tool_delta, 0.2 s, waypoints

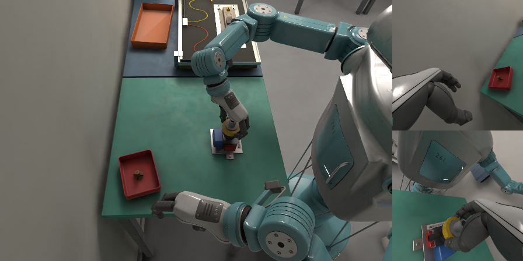R 126 678 462, 0 100 1, 67 1 -74, 46, tips 15 16 125, 25 77 125, 6 77 125. L -17 539 148, -34 94 4, 89 34 -29, 60, tips 15 -9 124, 24 -84 125, 6 -84 125. Base. Camera 767, 2 84 55, 100 -3 0

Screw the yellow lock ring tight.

R500500500500500550485t504541486i497476495m500478493 L500500500t500500500i500500500m500501500 B500500500
